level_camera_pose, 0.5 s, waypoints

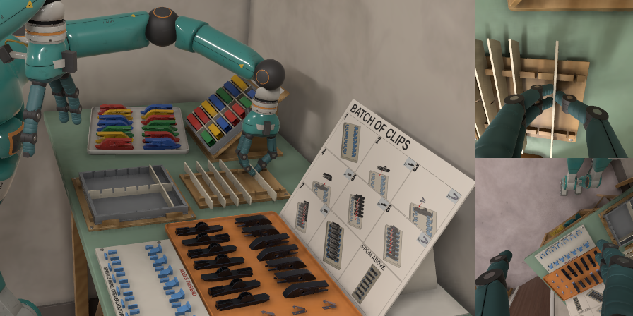R -274 432 1076, 0 100 0, 22 0 98, 126, tips 0 -75 146, 12 74 147, -12 74 147. L 77 714 1595, -9 99 -4, 94 10 33, 0, tips 0 9 144, 12 -6 146, -12 -6 146. Base. Camera 1545, 2 40 92, 100 -5 0
R431608519500600500522500598126t500500500i500500500m500500500 L519679649491599496594510533000t500500500i500500500m500500500 B500500500

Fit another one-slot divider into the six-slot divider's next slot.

L519673649t500473484i500521488m500520489
